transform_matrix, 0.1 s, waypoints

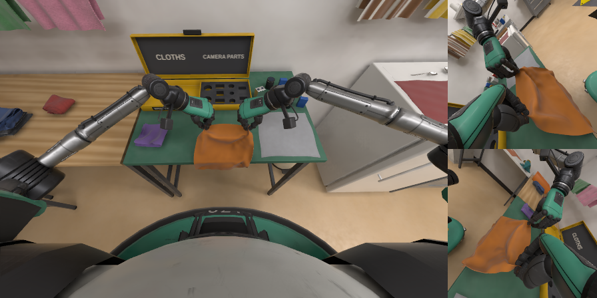R 441 -85 123, 11 0 -99, 10 100 2, 0, tips 16 32 123, 20 45 124, 4 43 123, -12 47 122, -28 49 110. L 443 68 124, 12 0 -99, -15 99 -2, 0, tips 13 -38 125, 20 -50 125, 2 -46 125, -13 -47 122, -28 -49 109. Base. Head 0 57. Camera 90 0 566, 50 0 -87, 0 -100 0
right matrix: -0.989 0.095 0.114 0.441 0.096 0.995 0.004 -0.085 -0.113 0.015 -0.993 0.123; gripper: 0.000; thumb: 0.016 0.032 0.123; index: 0.020 0.045 0.124; middle: 0.004 0.043 0.123; ring: -0.012 0.047 0.122; little: -0.028 0.049 0.110
left matrix: -0.982 -0.148 0.120 0.443 -0.148 0.989 0.002 0.068 -0.119 -0.016 -0.993 0.124; gripper: 0.000; thumb: 0.013 -0.038 0.125; index: 0.020 -0.050 0.125; middle: 0.002 -0.046 0.125; ring: -0.013 -0.047 0.122; little: -0.028 -0.049 0.109
base: 0.000 0.000 0.000
head: -0.002 0.998

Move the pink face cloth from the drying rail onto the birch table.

right matrix: -0.985 0.098 0.141 0.464 0.100 0.995 0.004 -0.085 -0.140 0.018 -0.990 0.104; thumb: 0.018 0.057 0.113; index: 0.019 0.032 0.117; middle: 0.004 0.039 0.121
left matrix: -0.971 -0.169 0.166 0.467 -0.172 0.985 -0.001 0.069 -0.164 -0.030 -0.986 0.104; gripper: 0.001; thumb: 0.019 -0.071 0.110; index: 0.020 -0.034 0.118; middle: 0.005 -0.038 0.121; ring: -0.013 -0.047 0.121
head: 0.001 0.998
